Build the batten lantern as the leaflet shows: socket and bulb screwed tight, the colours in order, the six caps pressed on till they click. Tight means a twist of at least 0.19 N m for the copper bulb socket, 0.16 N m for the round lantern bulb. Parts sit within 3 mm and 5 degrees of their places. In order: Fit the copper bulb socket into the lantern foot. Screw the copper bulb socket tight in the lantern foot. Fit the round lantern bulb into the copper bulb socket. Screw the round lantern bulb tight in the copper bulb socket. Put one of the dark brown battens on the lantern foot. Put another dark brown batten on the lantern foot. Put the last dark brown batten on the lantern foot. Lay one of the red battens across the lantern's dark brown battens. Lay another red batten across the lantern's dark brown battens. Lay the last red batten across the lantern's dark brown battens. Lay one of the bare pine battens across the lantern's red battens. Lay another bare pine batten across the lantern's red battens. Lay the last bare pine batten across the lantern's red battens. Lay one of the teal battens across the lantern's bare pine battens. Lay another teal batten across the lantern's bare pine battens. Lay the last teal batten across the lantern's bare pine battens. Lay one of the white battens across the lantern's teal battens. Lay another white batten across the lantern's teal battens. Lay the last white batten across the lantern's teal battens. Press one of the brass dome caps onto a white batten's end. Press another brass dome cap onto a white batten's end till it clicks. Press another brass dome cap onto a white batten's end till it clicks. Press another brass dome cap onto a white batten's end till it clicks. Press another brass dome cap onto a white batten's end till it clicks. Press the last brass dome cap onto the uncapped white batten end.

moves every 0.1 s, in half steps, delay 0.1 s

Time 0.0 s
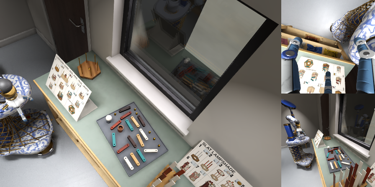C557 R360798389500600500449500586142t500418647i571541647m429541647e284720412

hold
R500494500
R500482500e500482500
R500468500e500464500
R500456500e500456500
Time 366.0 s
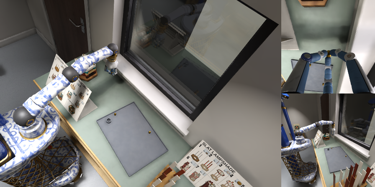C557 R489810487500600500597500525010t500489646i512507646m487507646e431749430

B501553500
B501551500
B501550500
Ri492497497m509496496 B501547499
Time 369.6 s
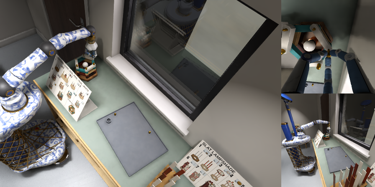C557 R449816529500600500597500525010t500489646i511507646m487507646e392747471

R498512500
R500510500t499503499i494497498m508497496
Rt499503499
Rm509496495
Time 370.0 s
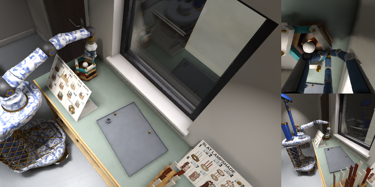C557 R449818529500600500597500525010t500489646i512507646m487507646e391747471

Ri493498497
R500500500t499505498i491497496m510495495
R500506500t499509495i486495492m513493492
R500514500t499510495i484494491m514492492
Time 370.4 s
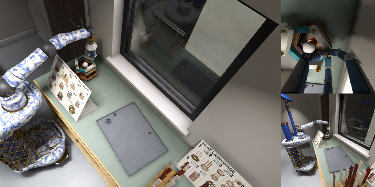C557 R449818529500600500597500525010t500489646i512507647m488507646e391748471

R500518500t499510495m515491491
R500520500t499512494i482492489m518490489
R500520502t499512494
Rt499512493i482492489
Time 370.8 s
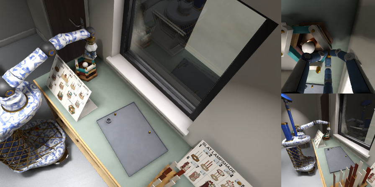C557 R449819529500600501597499525009t500490646i511507646m488507645e391748471

Rt500513493i483490490m518490490
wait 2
R500504500t500510495i486493493m514493493
R500492500t500508497i489494495m511494495
R500484500t500506497i491495495m509495496
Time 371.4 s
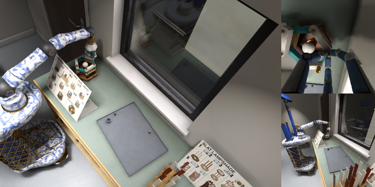C557 R449819529500600500597500525009t500490645i512506646m488507645e391748471

R498478500t500505497i493496496m507496496
R498484500t500503498i495498497m506498497
Ri499499500m501499500
Rt500500501m501500500
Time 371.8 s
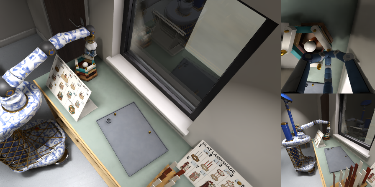C557 R448816529500600500597500525000t500493644i507504644m492504644e391747471

Rt500500503i501500503m499501503
Ri500500502m500500502
R502498499t500493502i504503502m496502502
R506480493t500487500i509505500m492505500
R513462483t500487499i510506500m490506500
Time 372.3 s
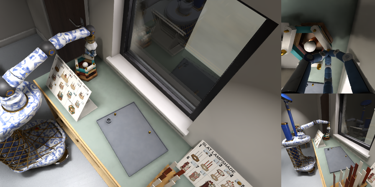C557 R449816529500600500597500525004t500491647i509505647m491505646e391747471

R535470449
R561492414t500496500
R571514396
R571528396
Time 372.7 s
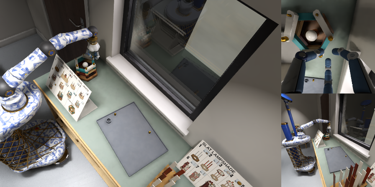C557 R456811518500600500597500525027t500479646i518511646m481511646e394742465

R570544402
R567560407
R563572413
R558578416
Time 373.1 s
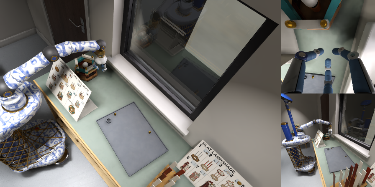C557 R471820496499600500597501525028t500478647i519511647m481511646e403742455

R554580425
R547576437
R529562460
R510544484
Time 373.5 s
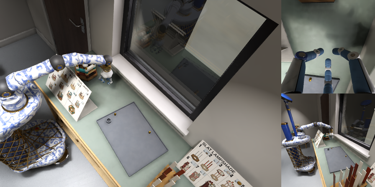C557 R483838479499600500597501525028t500478647i519511647m481511646e411753448

R501522496
R500506500
hold
hold
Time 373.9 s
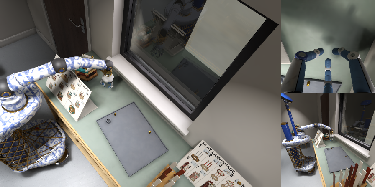C557 R484844477500600500597500525028t500478647i519511647m481511646e412756448

B500499500
B500495500
B500490500
B500484500
B500478500
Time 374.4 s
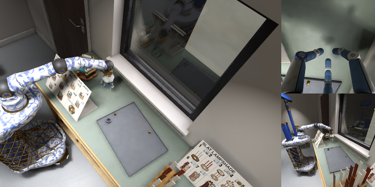C557 R486844476500600500597500525028t500478647i519511647m481511646e414756446

B499473500
B499468500
B500463500
B500458500
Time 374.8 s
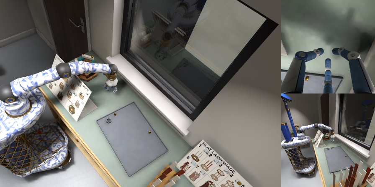C557 R494844467500600500597500525028t500478647i519511647m481511646e422756437

B499454501
B499451501
B499448500
B499445500
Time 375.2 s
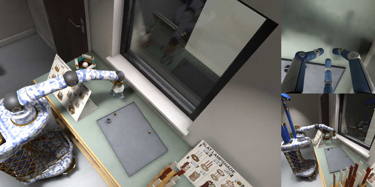C557 R507843453500600500597500525028t500478647i519511647m481511646e435756423

B500443500
B500442500
B499442500
B499442500
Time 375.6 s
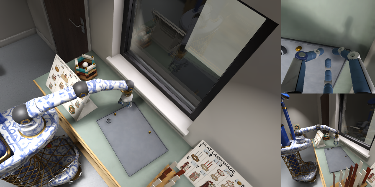C557 R524844435500600500597500525028t500478647i519511647m481511646e453756405

B499442500
B499443501
B499445501
B499448500
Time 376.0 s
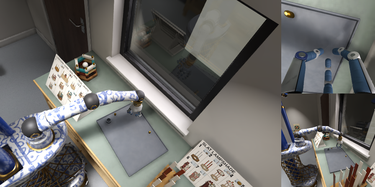C557 R542844416500600500597500525028t500478647i519511647m481511646e470756386

B500451500
B500454500
B499458500
B499462500
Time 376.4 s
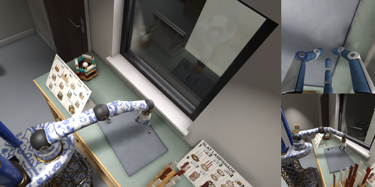C557 R557844400500600500597500525028t500478647i519511647m481511646e485756370

B500467500
B500472500
B500477500
B500483500
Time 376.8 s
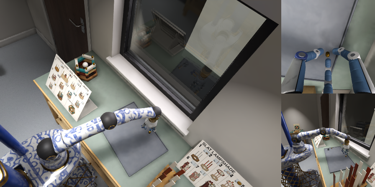C557 R567844389500600500597500525028t500478647i519511647m481511646e495756359

B500489500
B500494500
hold
hold
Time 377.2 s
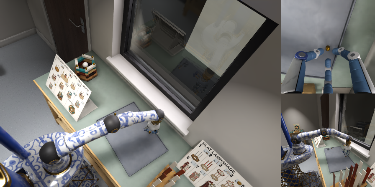C557 R571844385500600500597500525028t500478647i519511647m481511646e499756356

hold
R498514500t500503500i497498500m503498500
R496530499t500503499i497498499m503498499
R496536499t500506498i492496497m507496497
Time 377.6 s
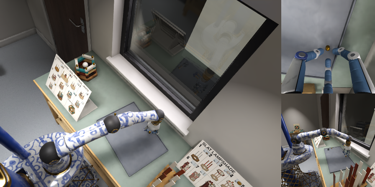C557 R571845385500600500597500525027t500478647i518511647m481511646e499757356

R498532500t500501500i499500500m501500500
R500522500t500502499i497498499m503498499
R500512500t500499501i503501502m498501502
Rt500501500i499499500m501499500
